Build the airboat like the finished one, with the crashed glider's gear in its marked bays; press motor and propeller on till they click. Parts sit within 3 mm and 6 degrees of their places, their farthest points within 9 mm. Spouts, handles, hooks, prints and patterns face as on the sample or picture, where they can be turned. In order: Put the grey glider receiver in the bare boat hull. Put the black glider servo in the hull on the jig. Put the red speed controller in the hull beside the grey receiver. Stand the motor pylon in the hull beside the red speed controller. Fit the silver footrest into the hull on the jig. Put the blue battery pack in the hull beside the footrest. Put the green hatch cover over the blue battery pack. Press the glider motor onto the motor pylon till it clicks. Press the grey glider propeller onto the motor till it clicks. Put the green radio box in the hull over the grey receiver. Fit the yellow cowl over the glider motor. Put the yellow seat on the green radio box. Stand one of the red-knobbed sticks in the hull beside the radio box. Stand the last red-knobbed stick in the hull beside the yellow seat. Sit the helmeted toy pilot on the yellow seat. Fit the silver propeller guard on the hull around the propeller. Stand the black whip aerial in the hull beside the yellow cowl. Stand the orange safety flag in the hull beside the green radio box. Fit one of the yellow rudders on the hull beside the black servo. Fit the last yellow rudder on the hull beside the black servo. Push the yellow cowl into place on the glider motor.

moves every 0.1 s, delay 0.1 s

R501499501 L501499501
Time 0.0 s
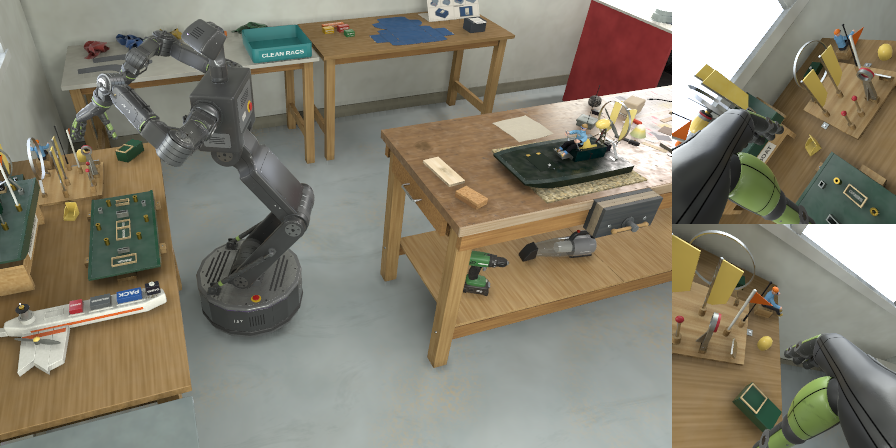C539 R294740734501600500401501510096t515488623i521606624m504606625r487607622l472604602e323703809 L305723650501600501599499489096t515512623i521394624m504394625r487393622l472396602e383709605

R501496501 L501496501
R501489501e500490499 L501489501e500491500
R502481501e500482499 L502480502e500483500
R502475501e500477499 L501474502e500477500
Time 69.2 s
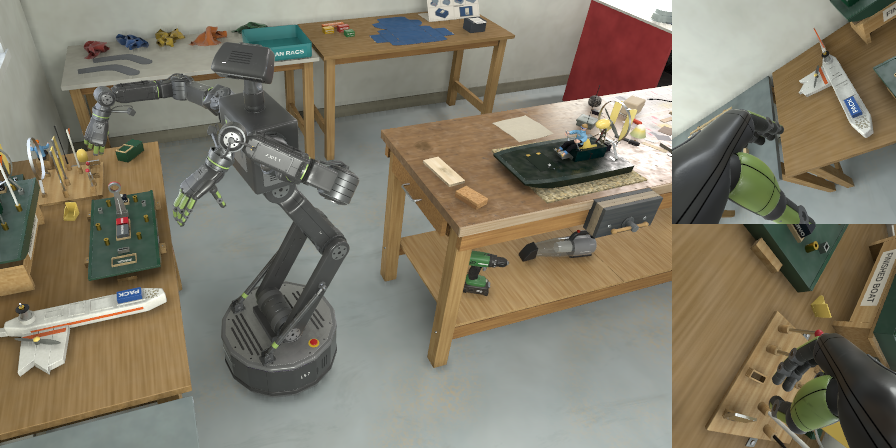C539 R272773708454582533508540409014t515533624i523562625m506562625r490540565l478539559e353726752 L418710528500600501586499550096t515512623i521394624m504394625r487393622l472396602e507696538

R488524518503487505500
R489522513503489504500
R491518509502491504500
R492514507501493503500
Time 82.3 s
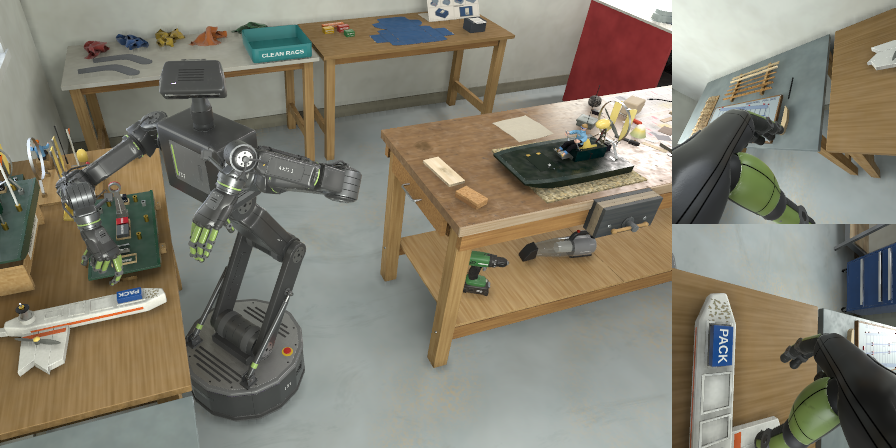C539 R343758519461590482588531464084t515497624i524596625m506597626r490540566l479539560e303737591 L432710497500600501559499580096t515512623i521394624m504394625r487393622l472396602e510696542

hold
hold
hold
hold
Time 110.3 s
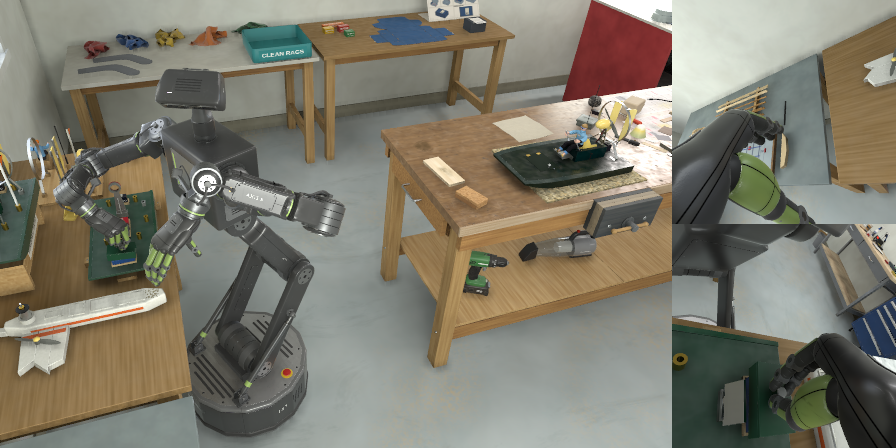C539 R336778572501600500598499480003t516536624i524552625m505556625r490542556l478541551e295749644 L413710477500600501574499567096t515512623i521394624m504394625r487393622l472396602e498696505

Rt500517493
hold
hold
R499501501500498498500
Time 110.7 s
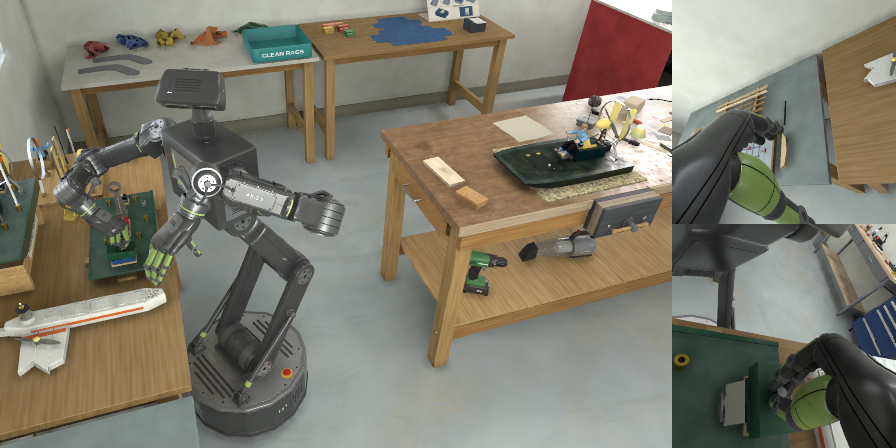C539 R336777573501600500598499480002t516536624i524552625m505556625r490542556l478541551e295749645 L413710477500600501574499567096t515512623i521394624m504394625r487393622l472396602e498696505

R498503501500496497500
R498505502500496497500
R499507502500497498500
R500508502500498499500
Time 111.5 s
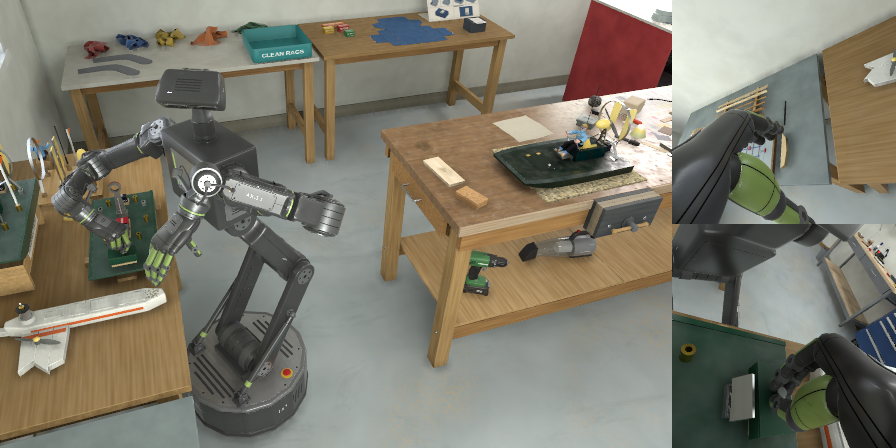C539 R335782573506600500599494485002t516536623i524552625m505556625r490542556l478541551e297751644 L413710477500600501574499567096t515512623i521394624m504394625r487393622l472396602e498696505

hold
Rt499517494
R500499501502501500500
R501500500503501499500
R501502500502501499500
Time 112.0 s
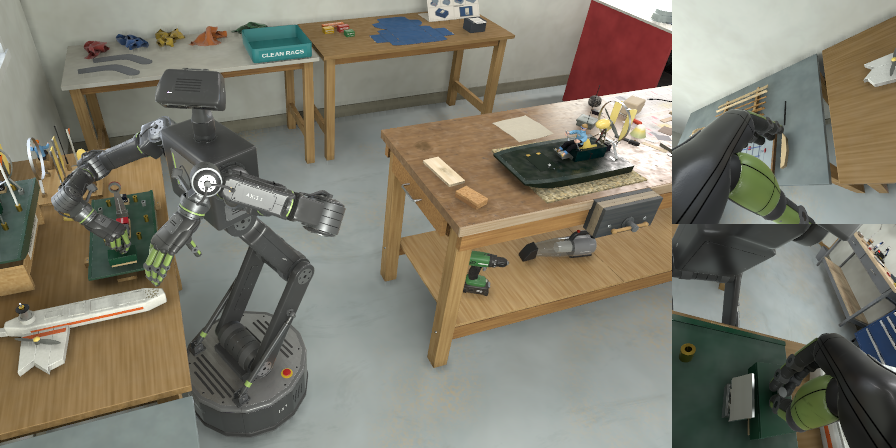C539 R335782573506600501599495485003t515536624i524552625m505556625r490542556l478541551e296751644 L413710477500600501574499567096t515512623i521394624m504394625r487393622l472396602e498696505

R500504501
R500505502
R500499502
hold
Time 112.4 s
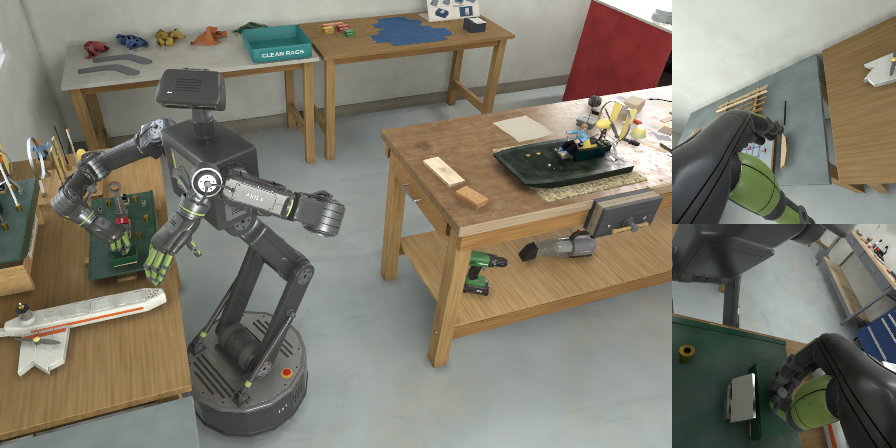C539 R335783572507600503599494484003t515536624i524552625m505555625r490542556l478541551e297751643 L413710477500600501574499567096t515512623i521394624m504394625r487393622l472396602e498696505

hold
hold
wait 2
R500497501
R500496501
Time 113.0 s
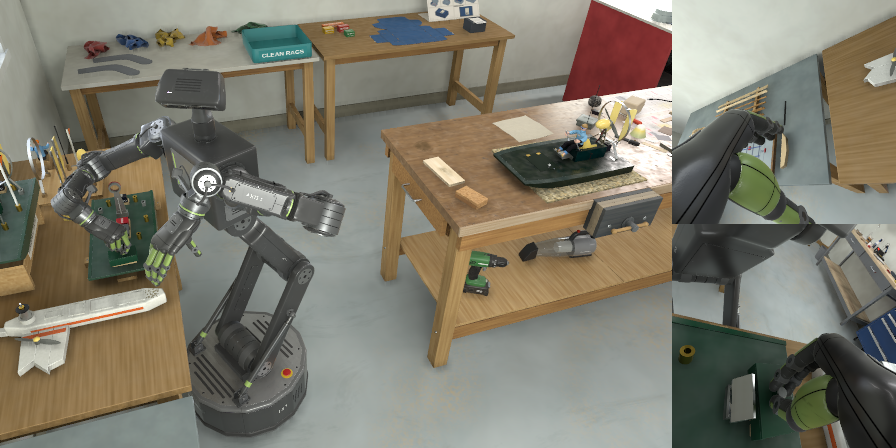C539 R335783572506600503599494484003t515536624i524552625m505556625r490542556l478541551e297751643 L413710477500600501574499567096t515512623i521394624m504394625r487393622l472396602e498696505

R500496501
hold
hold
hold
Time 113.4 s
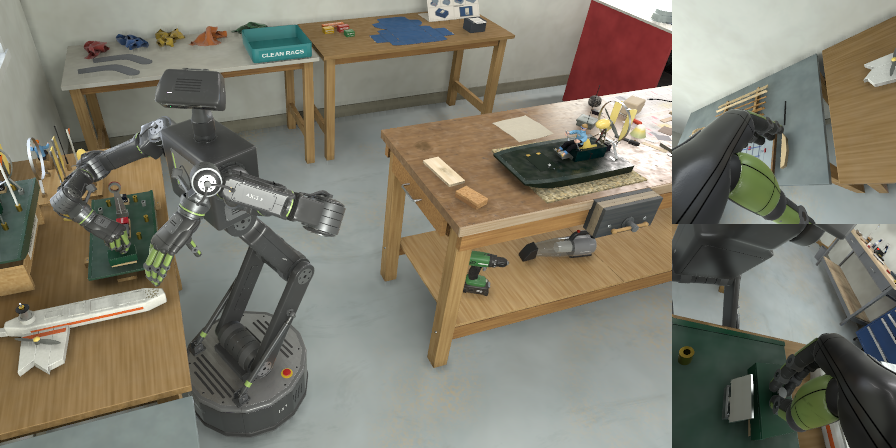C539 R335782572506600503599494484003t515536624i524552625m505556625r490542556l478541551e296751643 L413710477500600501574499567096t515512623i521394624m504394625r487393622l472396602e498696505

R501499502500501500500
R501499502499502501500
R500500502498503501500
R500500503498504501500
R500500503499503500500
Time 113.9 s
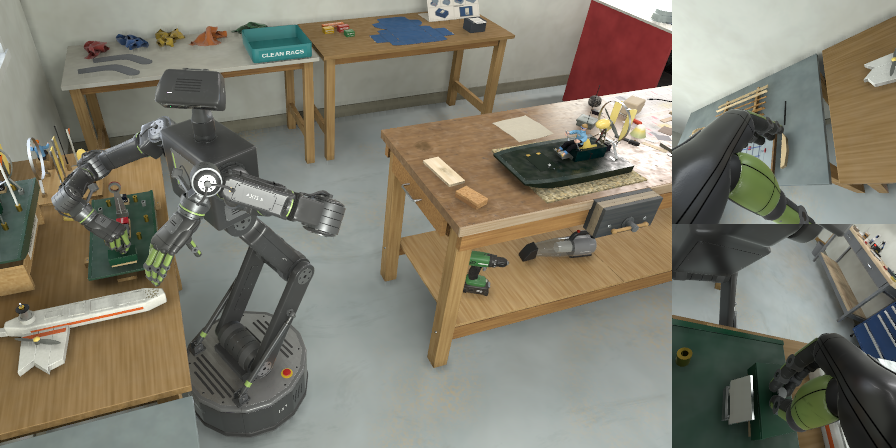C539 R335782573505600501598495480003t515536624i524552625m505556625r490542556l478541551e297751645 L413710477500600501574499567096t515512623i521394624m504394625r487393622l472396602e498696505

R500502502
R500505501
R500506501
R500505502
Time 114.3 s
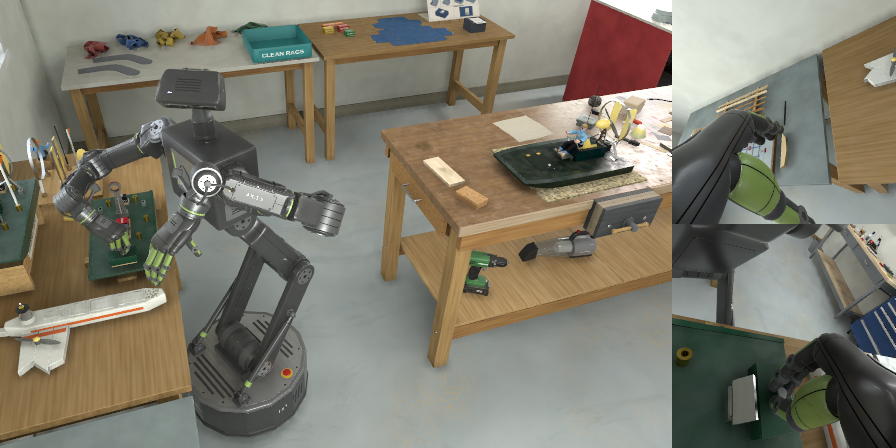C539 R335784573506600501598495479003t515536624i524552625m505556625r490542556l478541551e297751646 L413710477500600501574499567096t515512623i521394624m504394625r487393622l472396602e498696505

R501505502
R501505502
R500499502
R500499501
hold
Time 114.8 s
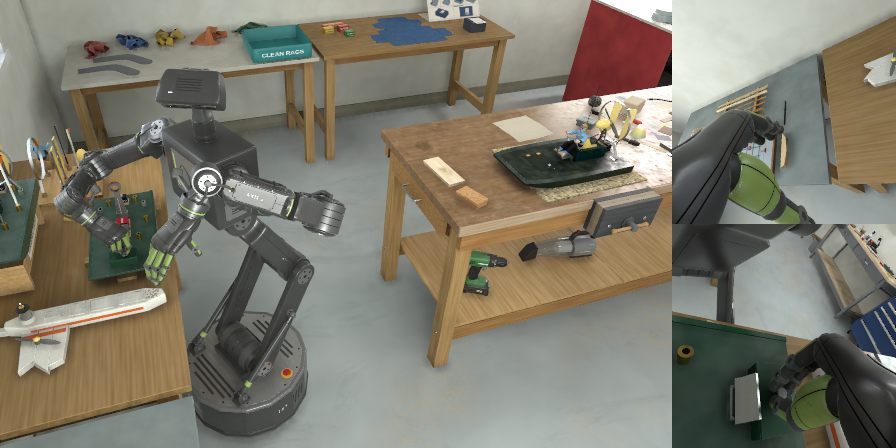C539 R335785573506600501598495479003t515536624i524552625m505556625r490542556l478541551e297752647 L413710478500600501574499567096t515512623i521394624m504394625r487393622l472396602e498696505

hold
Rt501518494
hold
Rt501514495i498494497m500489494
Rt500505498i499498499m500496498
Rt500499500i500501500m500501500
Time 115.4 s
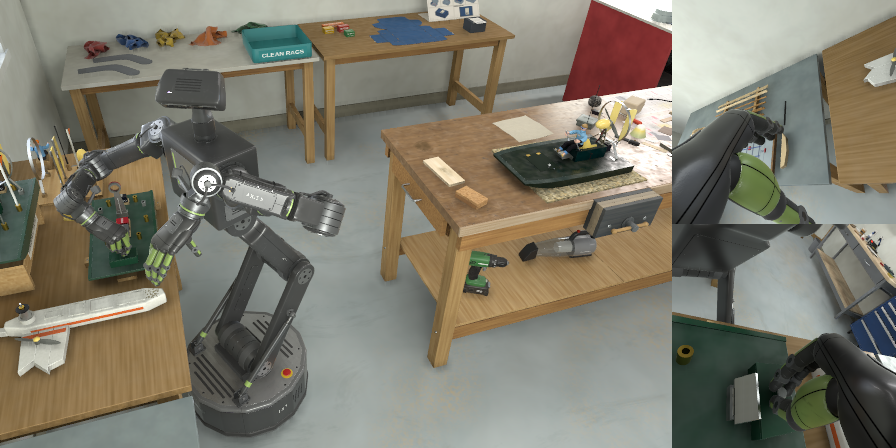C539 R335785573506600501598495479003t515536624i524552625m505556625r490542556l478541551e297752646 L413710477500600501574499567096t515512623i521394624m504394625r487393622l472396602e498696505

Rt500497500i500503500m500503500
Rt500495500i500505500m500505500
Rt500490500i500514500m500510500r500498503l501498502
Rt500490500i500513500m501509500r500498506l500498505
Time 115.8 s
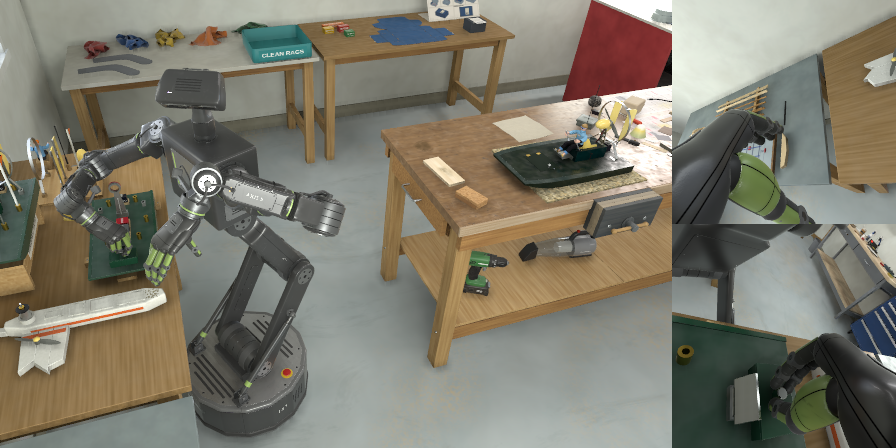C539 R335785573506600501598495479011t515532624i524556625m505560625r490542556l478541551e297752646 L413710477500600501574499567096t515512623i521394624m504394625r487393622l472396602e498696505

Rt500491500i500508500m501505500r500498506l500499504
Rt501494500r500500503l500500503
Rt501496501i500499500m501499500r500500502
Rr500500502l500500502
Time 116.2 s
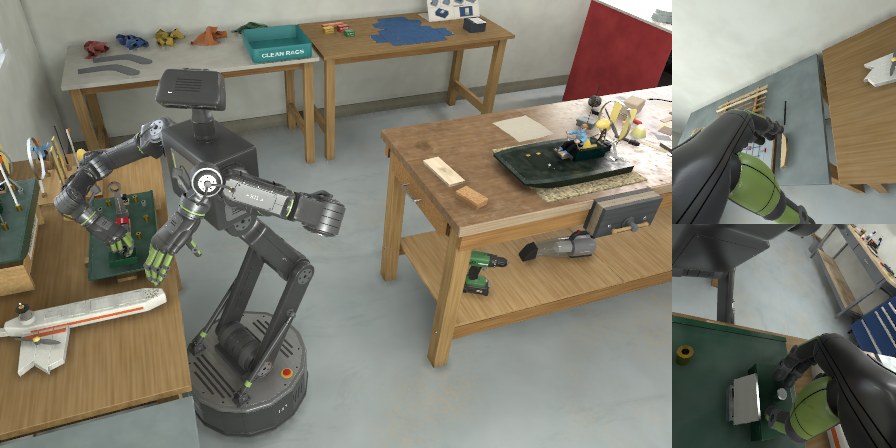C539 R335785573506600501598495479030t515522624i524567625m506567625r490540562l478540556e297752646 L413710477500600501574499567096t515512623i521394624m504394625r487393622l472396602e498696505

R500499502t500499501
R500498502t500492500i500507500m500507500r500500502l500500502
R499490501t500486499i500512500m500512500r500500502
R498481500499502500500t500492500l501500502
R491477491499511501500t500499500
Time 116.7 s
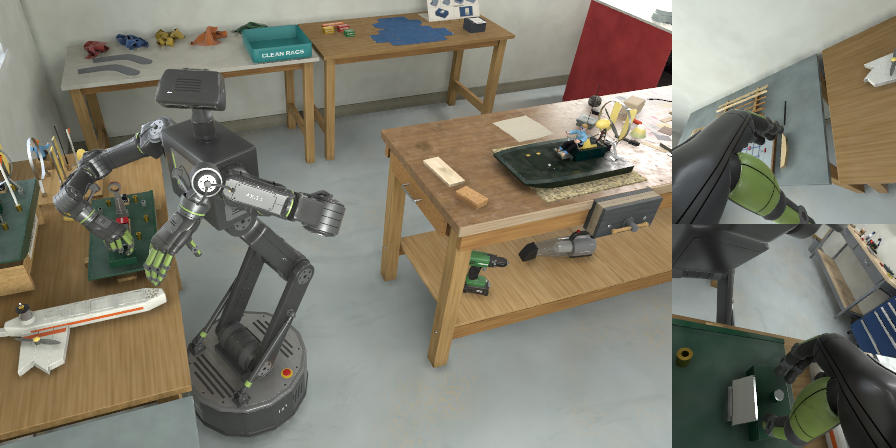C539 R335782573506600501598495479047t515512624i524575625m507575625r490540565l478539558e297751646 L413710477500600501574499567096t515512623i521394624m504394625r487393622l472396602e498696505

R482478480500523501500t500504500
R475483470500530501500
R471488464500534501500t500502500
R470492463500535501500
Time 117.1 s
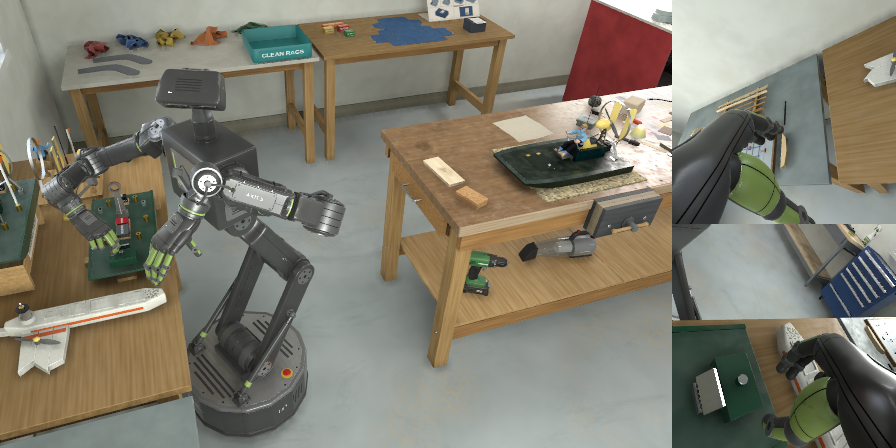C539 R325774560504600499581496441048t515515624i524578625m507578625r490540566l479539559e295747644 L413710477500600501574499567096t515512623i521394624m504394625r487393622l472396602e498696505

R470494463499535501500
R471496464499535501500
R472497465499535501500
R472497465500535501500
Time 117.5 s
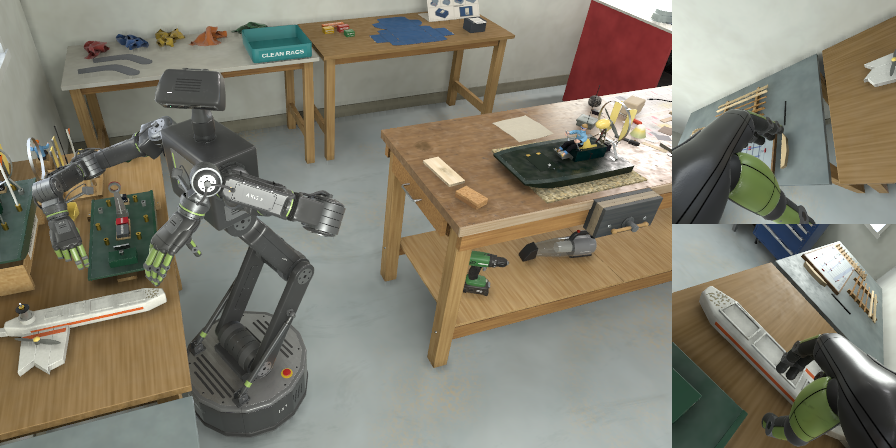C539 R312772544503600498542497409048t515515624i524578625m507578625r490540566l479539559e294746638 L413710477500600501574499567096t515512623i521394624m504394625r487393622l472396602e498696505

R472497465500535501500
R472498464499536501500
R472499464499536501500
R471499463500535501500e504494464
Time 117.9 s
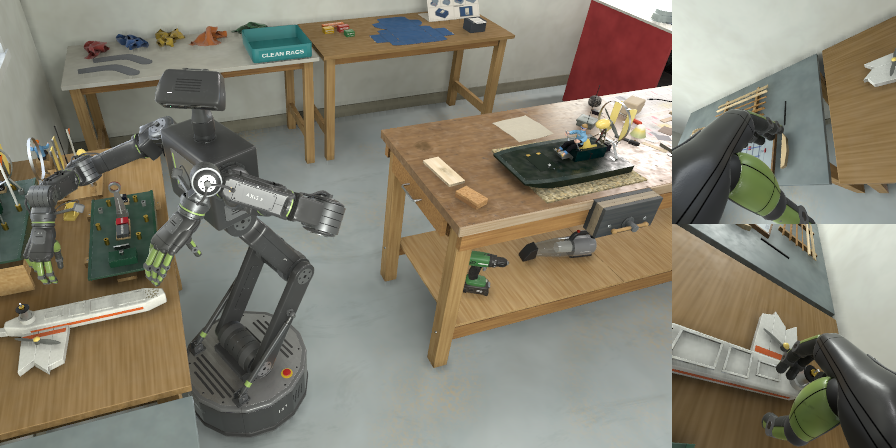C539 R302772531502600498497498400048t515515624i524578625m507578625r490540566l479539559e295746630 L413710477500600501574499567096t515512623i521394624m504394625r487393622l472396602e498696505

R470501463500535501500
R471504464500533501500
R474507467500530500500
R481510476500524500500
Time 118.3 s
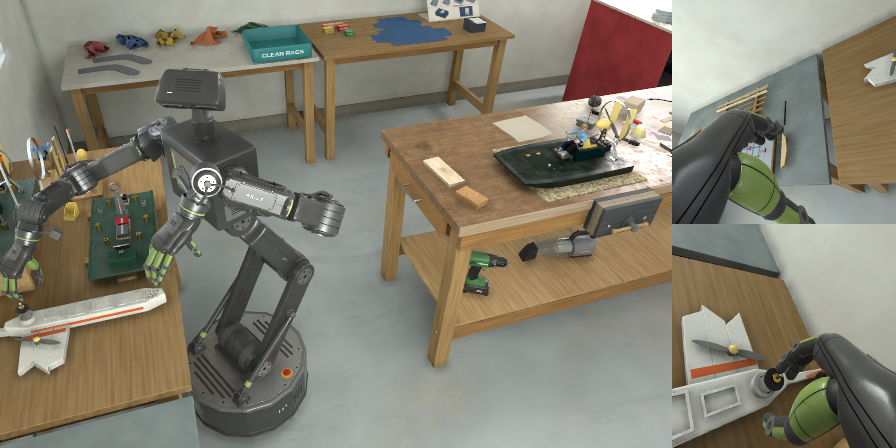C539 R288773513502600498446499416048t515515624i524578625m507578625r490540566l479539559e299743610 L413710477500600501574499567096t515512623i521394624m504394625r487393622l472396602e498696505

R489512487500517501500
R495509495500509501500
hold
hold
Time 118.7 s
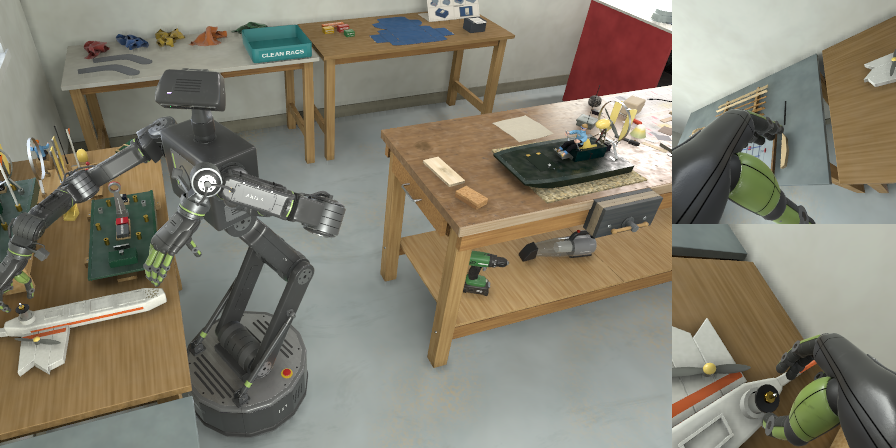C539 R285777508501600498433499426048t515515624i524578625m507578625r490540566l479539559e302744604 L413710477500600501574499567096t515512623i521394624m504394625r487393622l472396602e498696505

hold
R500506501
R500513501
R500516501
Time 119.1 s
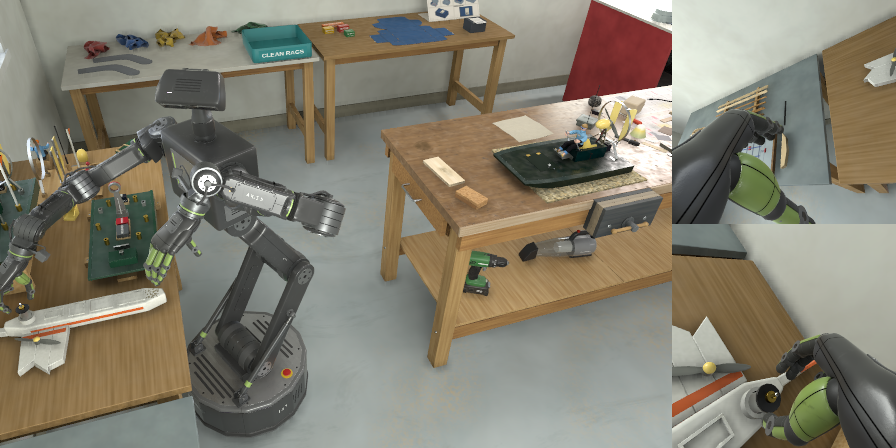C539 R285779508501600498433499426048t515515624i524578625m507578625r490540566l479539559e302744604 L413710477500600501574499567096t515512623i521394624m504394625r487393622l472396602e498696505

R500515501t500505500i500495500m500495500
R501513501
R501510501m500495500
R500505501t500504500i500496500m500495500
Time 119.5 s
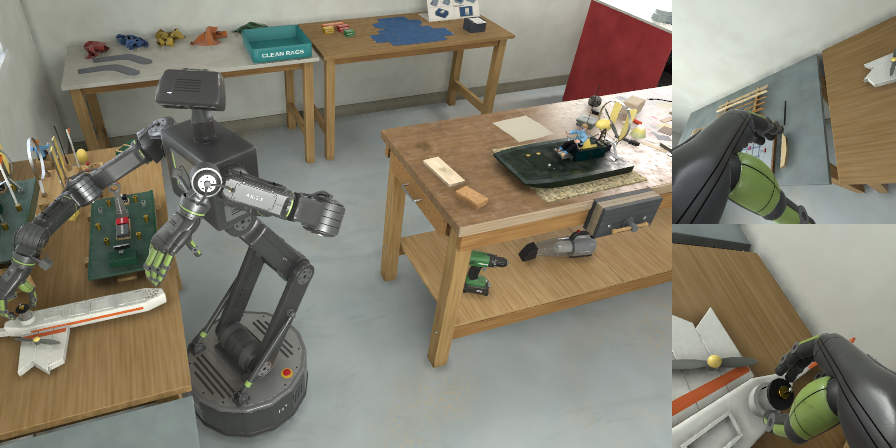C539 R285786508501600498433499426039t515520624i524574625m507573625r490540566l479539559e303748605 L413710477500600501574499567096t515512623i521394624m504394625r487393622l472396602e498696505

Ri500496500m500495500
Rt500504500i500496500m500495500
Rt500504500i500496500m500495500
Rt500504500i500496500m500495500
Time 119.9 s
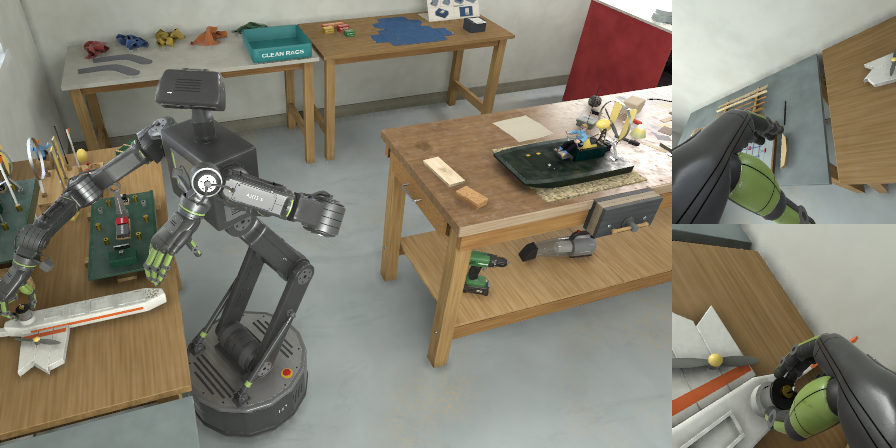C539 R285786508501600498433499426030t515523624i524569625m507568625r490540566l479539559e303748605 L413710477500600501574499567096t515512623i521394624m504394625r487393622l472396602e498696505

Rt500504500i500496500m500495500
Rt500504500i500496500m500495500
Rt499499500i500496500m500499500
Ri500496500m500500499
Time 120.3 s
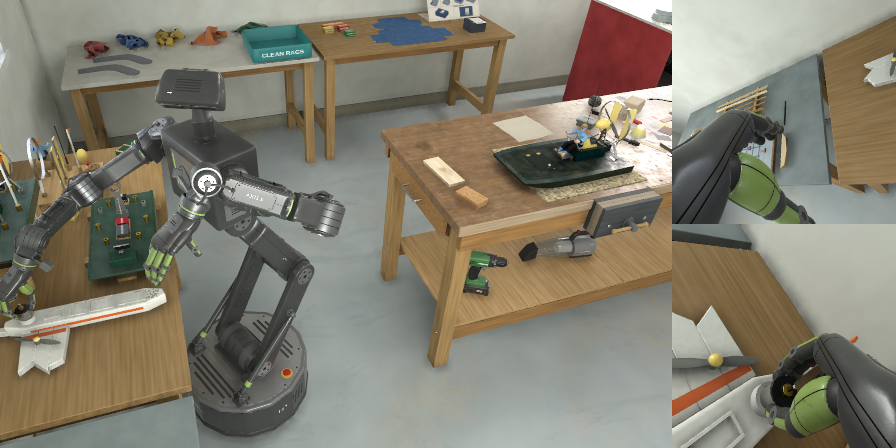C539 R285786508501600498433499426023t516526625i524565625m507564626r490540566l479539559e303748605 L413710477500600501574499567096t515512623i521394624m504394625r487393622l472396602e498696505

Rt500503499i500501500m500498499
Rt501513497i499498499m499494498r500500499l500500499
Rt502521495i499494498m499490497r500500497l500500497
Rt502521494i499491497m499489495
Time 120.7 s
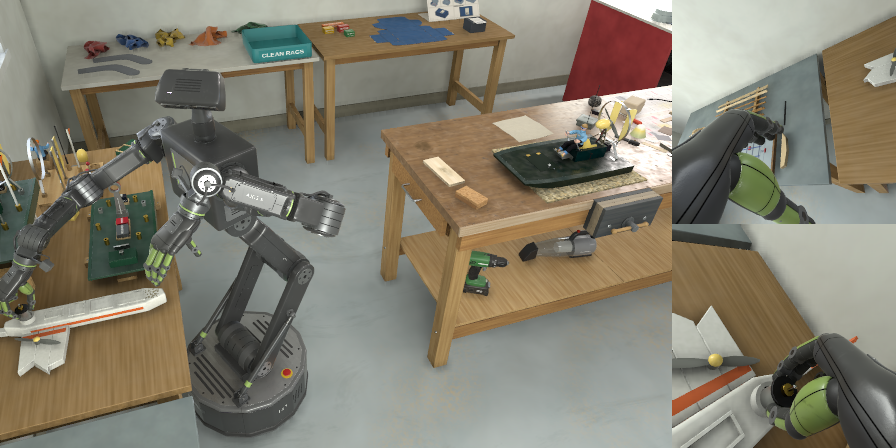C539 R285786508501600498433499426021t515527624i524564625m506563626r490540565l479540559e303748605 L413710477500600501574499567096t515512623i521394624m504394625r487393622l472396602e498696505

Ri499490497m500488495r500500497l501500497
Rr500500497
Rt501520494l501501498
Rr500500497l500500498
Rm499488495l500500498
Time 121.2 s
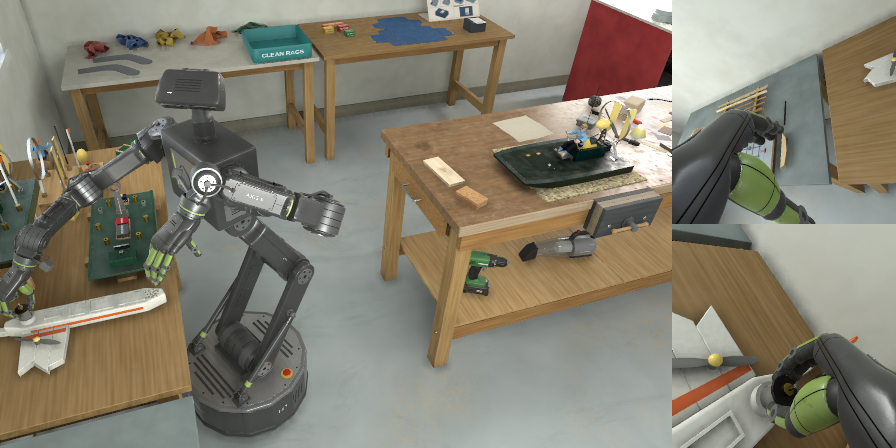C539 R285786508501600498433499426020t516528624i524563625m507563625r491540561l479540555e303748605 L413710477500600501574499567096t515512623i521394624m504394625r487393622l472396602e498696505

Rr499500497l500500498
R500497501r499501498l500501498
R500490501
R501481503
R503471508499502496500t501522493i498490497r500501499l500501499
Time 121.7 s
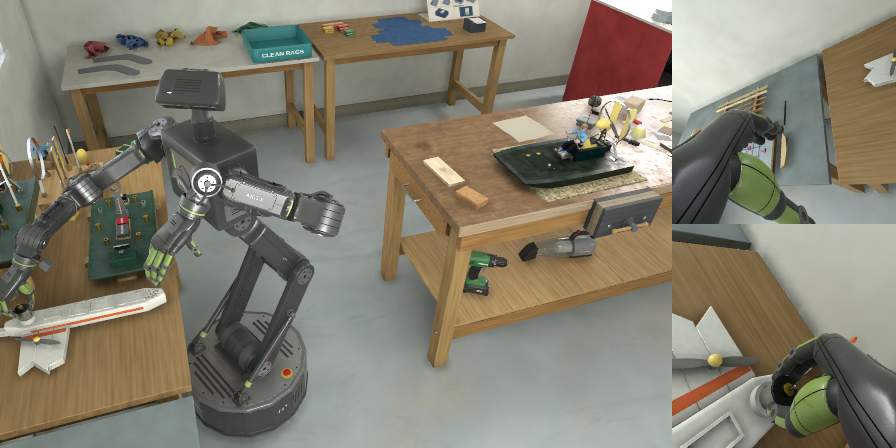C539 R285784508501600498433499426020t516528624i524563625m506563625r490541557l479541552e303747605 L413710477500600501574499567096t515512623i521394624m504394625r487393622l472396602e498696505

R505463516498504491500e490487509
R510457527497505486500e487488518
R515453536496507483500m500487495r500502499e486491524
R518454542495508482500
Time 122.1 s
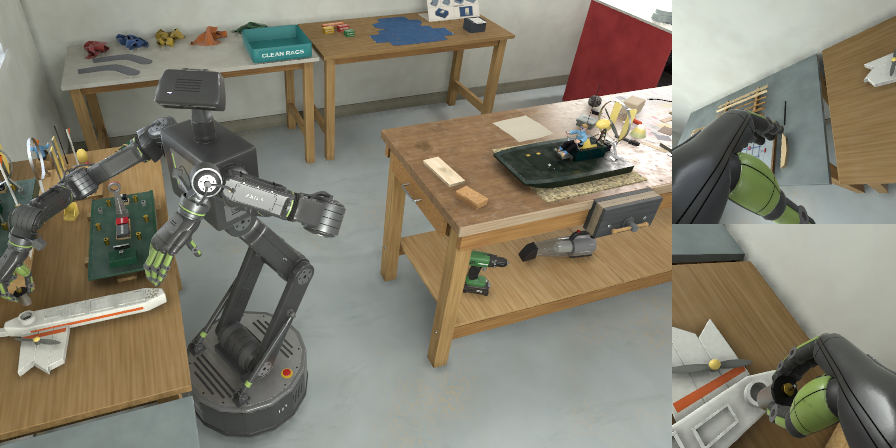C539 R288771514512599495430505429020t515528624i524563625m506563625r490541557l478542551e299743609 L413710477500600501574499567096t515512623i521394624m504394625r487393622l472396602e498696505

R520456544494508481500
R520458544494507481500
R519460541494507483500
R515467532496505487500
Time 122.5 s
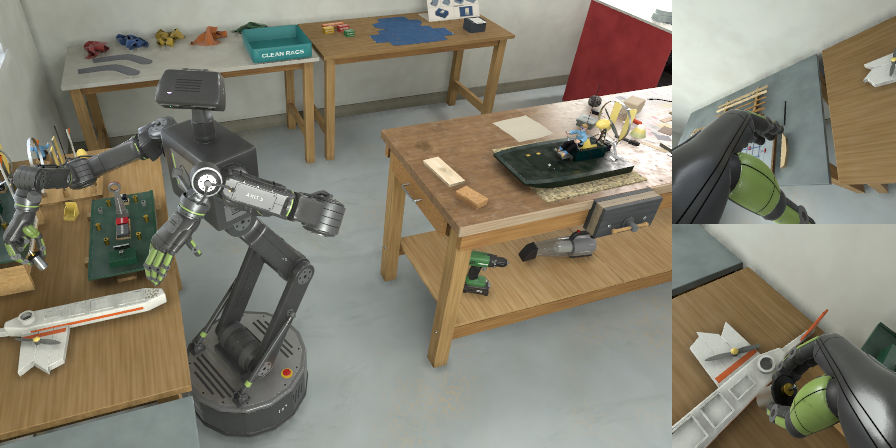C539 R297752531537592484425519436020t515528624i524563625m507563626r490543556l478542551e295743622 L413710478500600501574499567096t515512623i521394624m504394625r487393622l472396602e498696505

R511476523497503491500
R506486512
hold
hold
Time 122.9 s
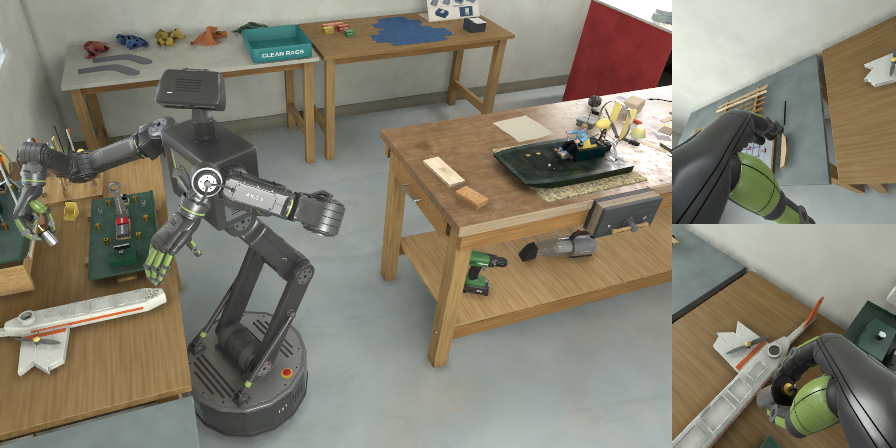C539 R302741541547585477425525439020t515528624i524563625m507563626r490543556l478542551e293742628 L413710477500600501574499567096t515512623i521394624m504394625r487393622l472396602e498696505

hold
R500499502 B500500499
B496498492
B489496477
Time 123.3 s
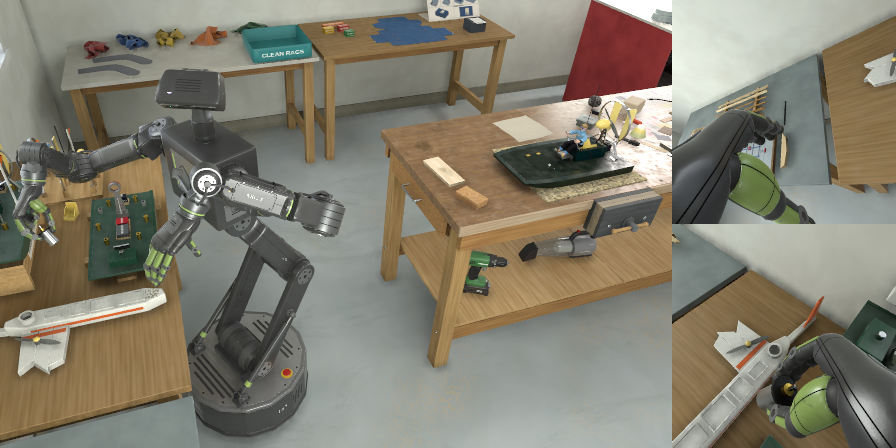C539 R302741541547585478425526439020t515528624i524563625m507563626r490543556l478542551e293742628 L413710477500600501574499567096t515512623i521394624m504394625r487393622l472396602e498696505

B480493461
B473490447
B468488437
B465488431
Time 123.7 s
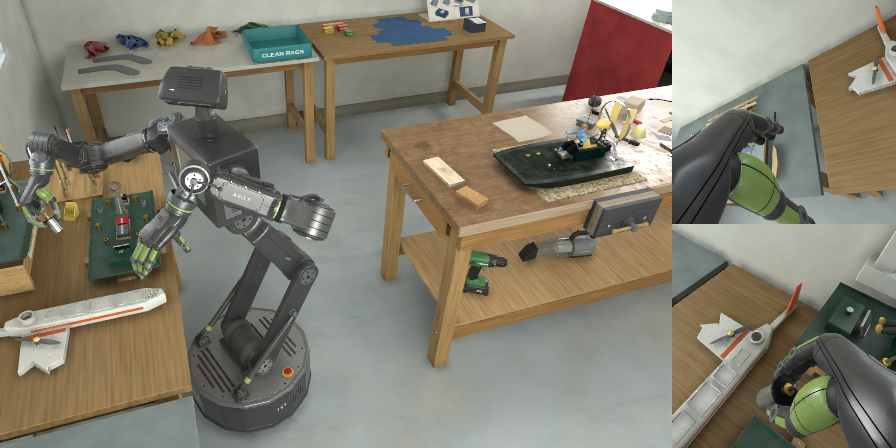C539 R299741559545585473419526447020t515528624i524563625m507563626r490543556l478542551e300742647 L403710484500600501581499559096t515512623i521394624m504394625r487393622l472396602e491696504

B464488430
B466489433
Rt502522493m499486494 B470490440
B475492451
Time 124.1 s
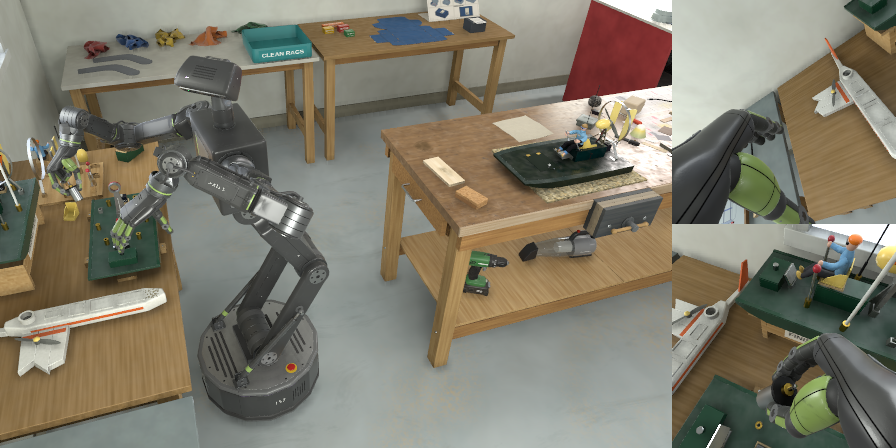C539 R301741598538585464410526465020t515528624i524563625m507563626r490543556l478542551e319742682 L387709504500600501591499541096t515512623i521394624m504394625r487393622l472396602e477696503

B482494465
B491496481
hold
hold
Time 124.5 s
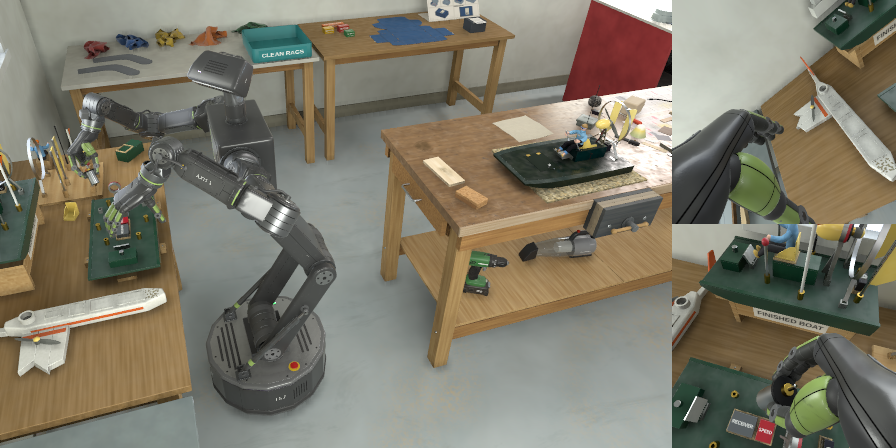C539 R306741618534585460407525475020t516528624i524563625m507563626r490543556l478542551e333742700 L381709514500600501595499531096t515512623i521394624m504394625r487393622l472396602e469696504

hold
hold
hold
hold
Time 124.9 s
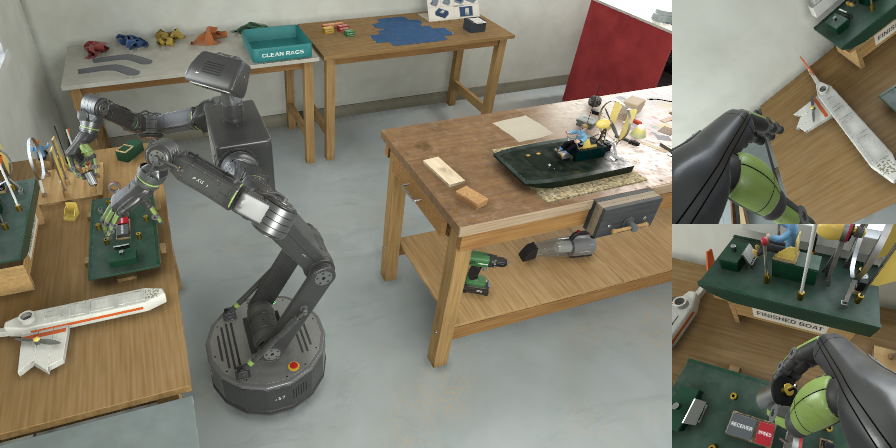C539 R304741616534585460407526475020t516528624i524563625m507563626r490543556l478542551e332742699 L380710513501600501595499531096t515512623i521394624m504394625r487393622l472396602e469696504

hold
hold
hold
hold
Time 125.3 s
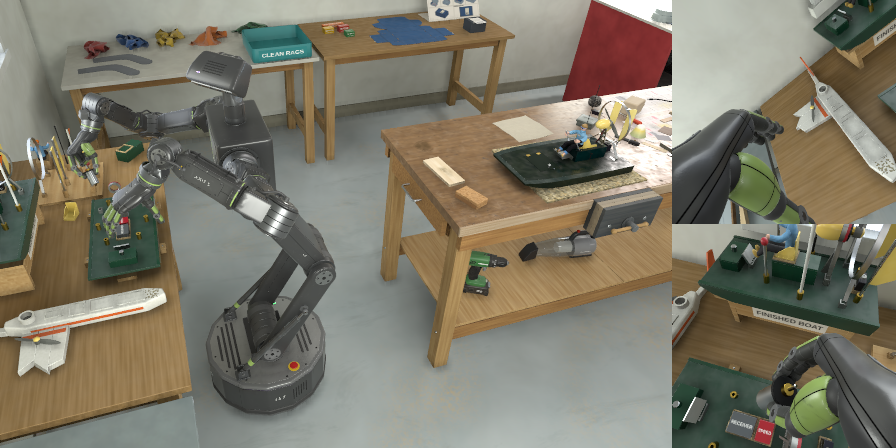C539 R305741617534585460407526475020t516528624i524563625m507563626r490543556l478542551e332742699 L380710514501600501595499531096t515512623i521394624m504394625r487393622l472396602e469696504

R499503506497501498500 L508502499t500489501i500511501m500512500r500512500l500509504
R496506510494503496500 L514506496e501526494
R494508513493504494500 L516508495t500487501i500513500m500512500r500511500l500507503e505522498
R493508515492505493500 L519510494t500488500i500511500m500512500r500512500l501508503e521509508
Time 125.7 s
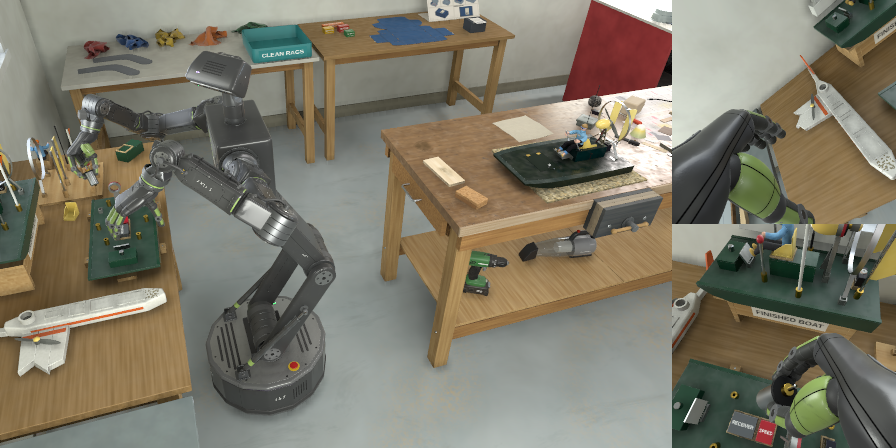C539 R304743619536582456407528475020t516528624i524563625m507563626r490543556l478542551e334744702 L383711512500600501595499531085t515503624i521404626m504403625r488403622l472403606e469702503

R492509518490505492500 L522513493t500488500i500512500m500512500r500512500l501519503
R491508520489505492500 L524514492t500489500i500512500m500512500r500512500l500518502
R492510523486507491500 L523517496t500489500i500512500m500512500r500512500l500508500
R494516531481510488500 L519524508t500490500i500505500m500505500r500505500l500503500
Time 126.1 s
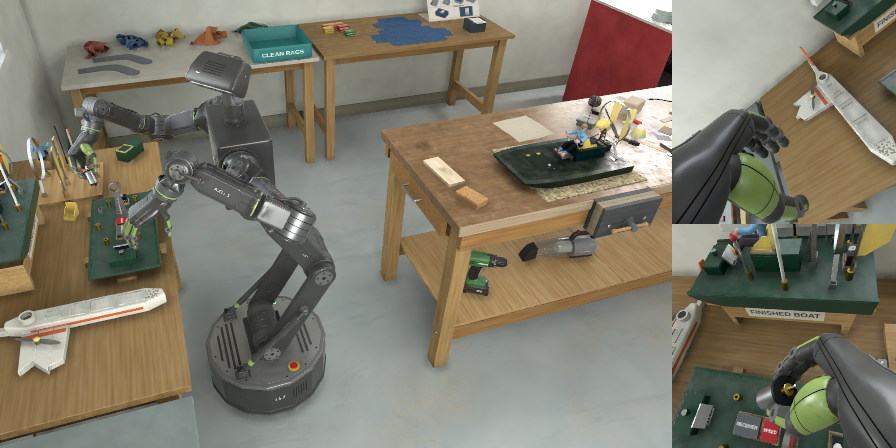C539 R300746625541571443409535478020t516528624i524563625m507563626r490543556l478542551e339749709 L391717509500600501595499531056t515489625i521418625m504417625r488417622l473421609e482702510

R499522537476511485500 L507526522t500498500i500505500m500505500r500505500
R508526538473512485500 L485517536t500498500i500502500m500503500r500503500
R514526532475511487500 L470508542t500494499i500504499
R514521520481509491500t502521493i498491497m499486493 L470503535t500498500i500501500
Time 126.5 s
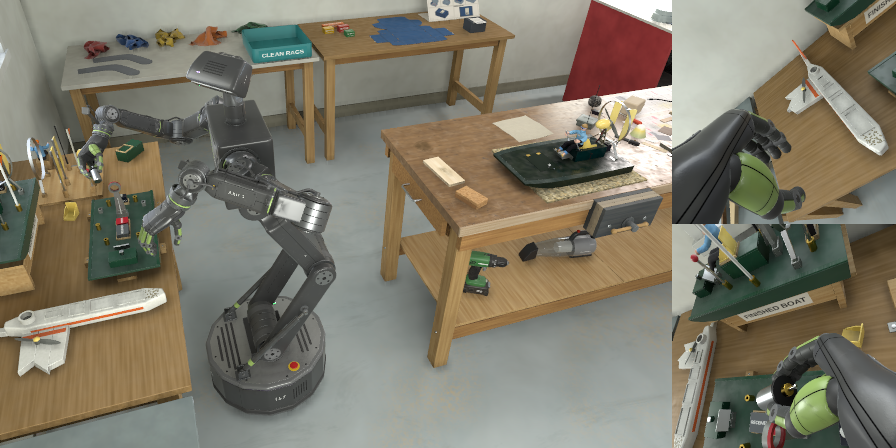C539 R300753638541539417414546478020t516528624i524563625m507563626r490543556l478542551e356761722 L393726517500600501595499531042t515482625i521426625m504426625r488425622l472424609e488701514

R514516510486506494500 L475502526t500499500e448523467
R515514506489505495500 L479502522e436536468
R515513505490504495500 L479502523e421547471
R513510502491503496500 L476502527e414539482
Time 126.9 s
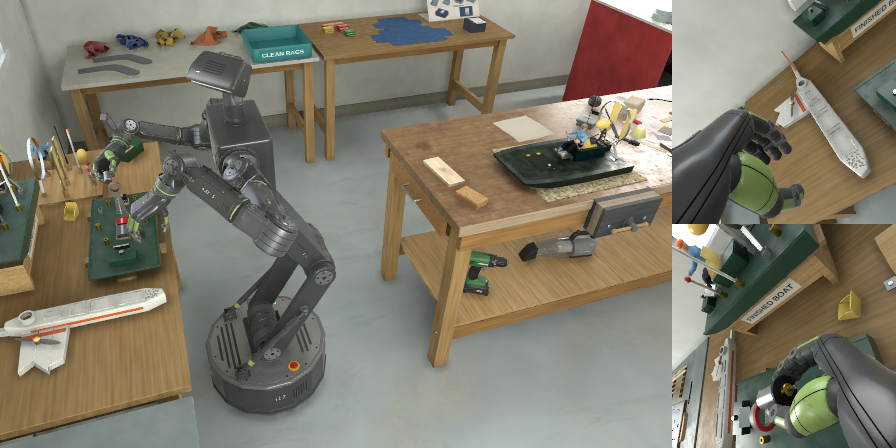C539 R305760644534513407416550477020t516528624i523563625m507562625r490543556l478542551e373771728 L382728529501600501595499531037t515479624i521427625m504427625r488426622l473424609e465710500

R512509499492503497500 L472502532e418522493
R510507498493503498500 L469503537e428502501
R506503499 L465505542e435489506
Re502501499 L462507546500500499500e437479512
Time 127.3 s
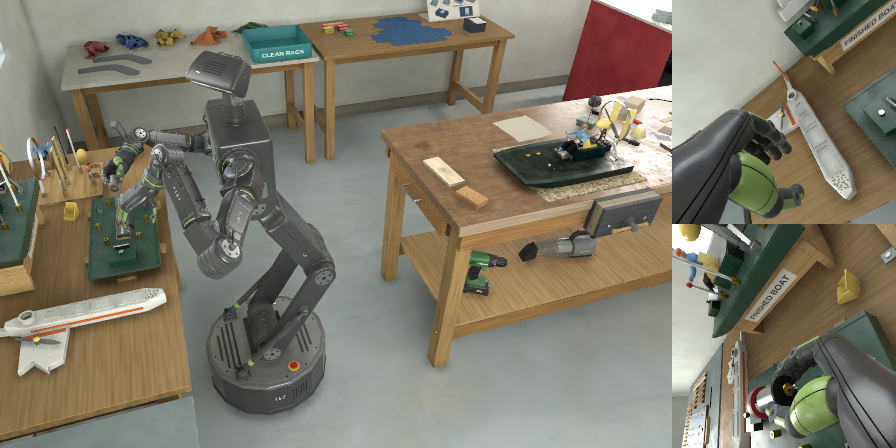C539 R310764644529500404418551475020t516528624i523563625m507562625r490543556l478542551e383776726 L370729542500600501595499532038t515479624i521427625m504427625r488426622l473424609e431720496

L461509547501498497500e441472517
L462511545504492492500e444468523
L464512541508484485500e446466531
Rt500521493i499491497 L467512536511478480500e453469533
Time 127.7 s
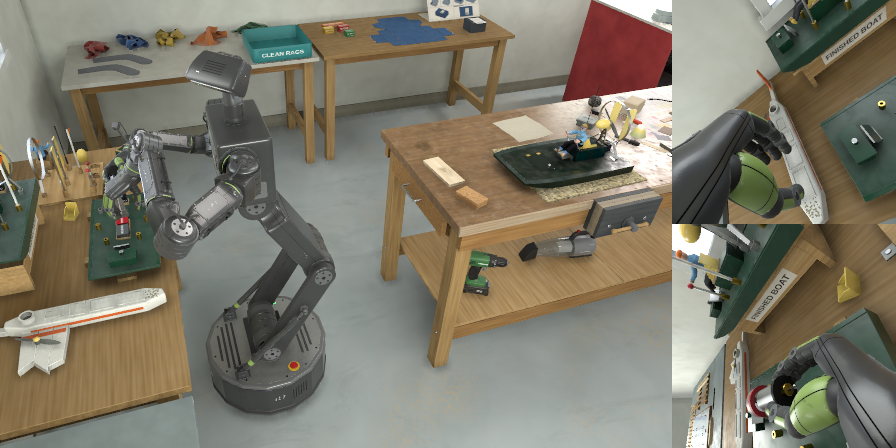C539 R310764644529500404418551475020t516528624i523563625m507562625r490543556l478542551e383777726 L354733561507600503593492536038t515479624i521427625m504427625r488426622l473424609e405709503

L471513531513475479500e464473531
L475513528515474480500e473480527
L477514526518474482500e478495521
L479514524520475485500e481509515
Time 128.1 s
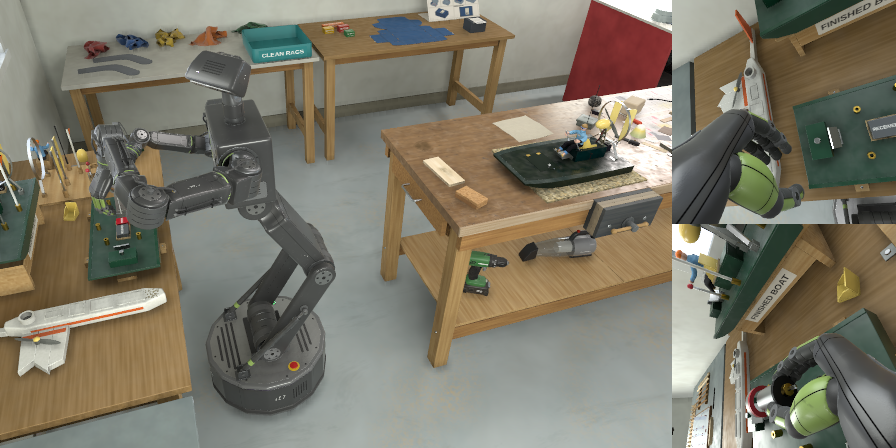C539 R310764644529500404418551475020t516527624i524563625m507562625r490543556l478542551e383777726 L341739576532591528568458560038t515479624i521427625m504427625r488426622l473424609e388697517

L481516523521475486500
L483517523522475487500
L485519524523475490500
L487519525524475492500e500537495
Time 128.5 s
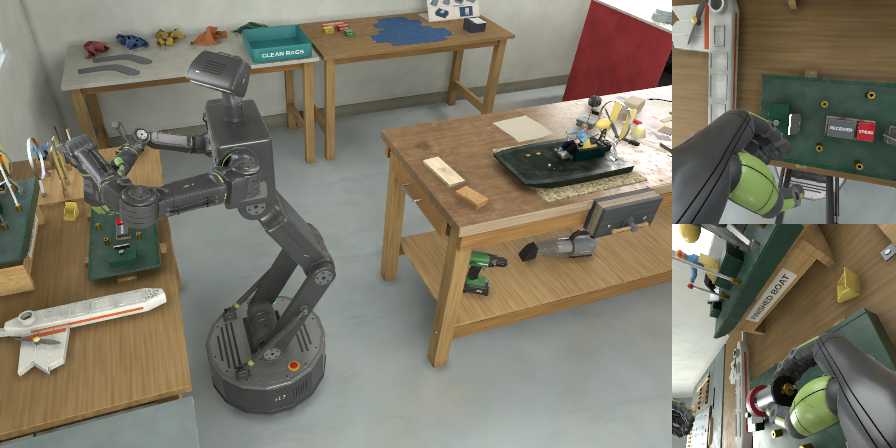C539 R310764644529500404418551475020t516527624i524563625m507562625r490543556l478542551e384777726 L332745589533569565531427561038t515479624i521427625m504427625r488426622l473424609e381704522

L488520525525475494500
L489522526526475497500
L490524527526475499500
L492525528525476501500
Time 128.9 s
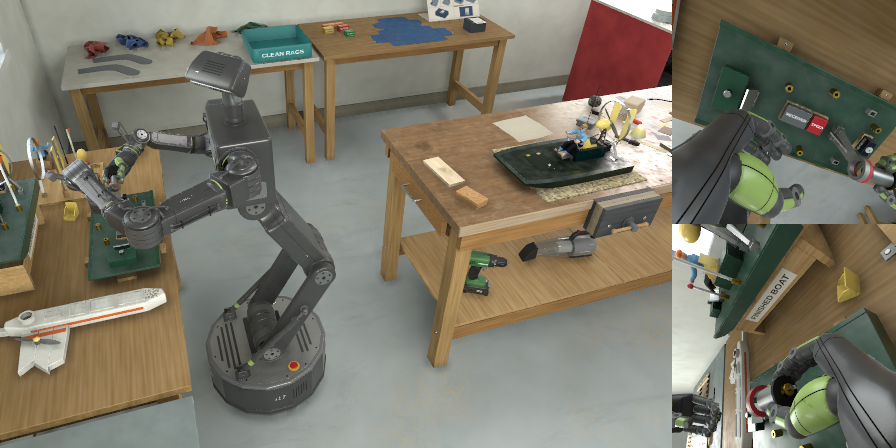C539 R310764644529500404418551475020t516527624i524563625m507562625r490543556l478542551e384777726 L324754603504533594501405533038t515479624i521427625m504427625r488426622l473424609e384725518

L493526529523477503500
L495522528519481504500
L497515524513487504500
L499509518507494503500
